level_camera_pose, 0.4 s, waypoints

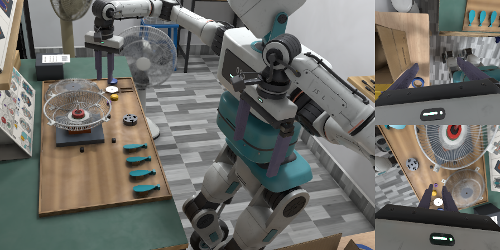R -237 719 1272, -1 100 0, -98 -1 22, 30. L 218 558 697, 0 100 0, -45 0 89, 128. Base. Camera 865, 6 58 81, 99 -10 0
R441680568499600500402499522030 L555640424500600500455500589128 B500500500

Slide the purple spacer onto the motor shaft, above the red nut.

R443702575500600500404500529030 L554640424500600500455500589128
